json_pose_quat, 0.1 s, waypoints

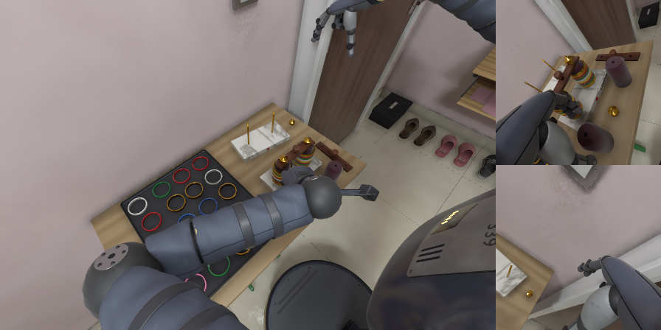R 540 -360 323, 0 0 -100, 100 0 0, 96, tips 15 -12 123, 24 105 124, 6 106 125, -10 40 66, -22 39 60. L 339 -52 105, 0 0 -100, -77 64 0, 68, tips 15 -5 124, 24 -88 125, 6 -88 125, -10 -40 66, -21 -39 60. Base. Camera 209 222 645, 45 -35 -82, -65 -76 -3
{"right": {"position": [0.540, -0.360, 0.323], "rotation": [0.000, -0.707, -0.707, 0.000], "gripper": 0.096, "thumb": [0.015, -0.012, 0.123], "index": [0.024, 0.105, 0.124], "middle": [0.006, 0.106, 0.125], "ring": [-0.010, 0.040, 0.066], "little": [-0.022, 0.039, 0.060]}, "left": {"position": [0.339, -0.052, 0.105], "rotation": [0.000, 0.423, -0.906, -0.002], "gripper": 0.068, "thumb": [0.015, -0.005, 0.124], "index": [0.024, -0.088, 0.125], "middle": [0.006, -0.088, 0.125], "ring": [-0.010, -0.040, 0.066], "little": [-0.021, -0.039, 0.060]}, "base": [0.000, 0.000, 0.000]}

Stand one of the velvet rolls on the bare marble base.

{"right": {"position": [0.540, -0.360, 0.324], "middle": [0.005, 0.106, 0.125], "ring": [-0.010, 0.039, 0.067], "little": [-0.021, 0.039, 0.060]}, "left": {"position": [0.341, -0.053, 0.087], "rotation": [0.000, 0.425, -0.905, 0.000], "middle": [0.006, -0.089, 0.125], "little": [-0.021, -0.039, 0.059]}}
